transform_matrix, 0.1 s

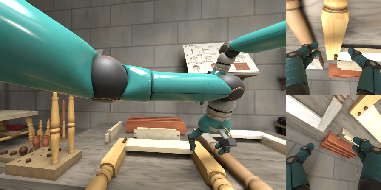R 758 -236 940, 43 20 -88, -63 76 -13, 98, tips 0 -58 145, 12 56 147, -12 57 147. L 590 -163 768, 46 1 -89, -1 100 0, 74, tips 0 46 146, 12 -45 147, -12 -44 147. Base. Head 8 0. Camera 182 12 959, 99 14 0, 14 -99 0
right matrix: -0.647 -0.631 0.428 0.758 -0.612 0.764 0.203 -0.236 -0.455 -0.130 -0.881 0.940; gripper: 0.098; thumb: 0.000 -0.058 0.145; index: 0.012 0.056 0.147; middle: -0.012 0.057 0.147
left matrix: -0.888 -0.015 0.459 0.590 -0.014 1.000 0.006 -0.163 -0.459 -0.001 -0.888 0.768; gripper: 0.074; thumb: 0.000 0.046 0.146; index: 0.012 -0.045 0.147; middle: -0.012 -0.044 0.147
base: 0.000 0.000 0.000
head: 0.136 0.000

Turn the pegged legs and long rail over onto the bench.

right gripper: 0.099; thumb: 0.000 -0.059 0.145; index: 0.012 0.057 0.147
left matrix: -0.888 -0.015 0.460 0.596 -0.017 1.000 0.000 -0.161 -0.460 -0.008 -0.888 0.745; middle: -0.012 -0.045 0.147
